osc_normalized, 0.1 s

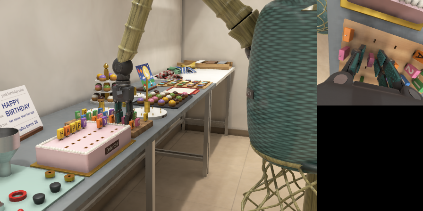R 618 -392 57, 0 0 -100, 90 -44 1, 34. Base. Camera 542 973 447, -5 -97 -23, -100 6 0

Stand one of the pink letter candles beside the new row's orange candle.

[0.000, 0.000, 0.000, 0.000, 0.000, 0.000, 0.99, 0.000, 0.000, 0.000]
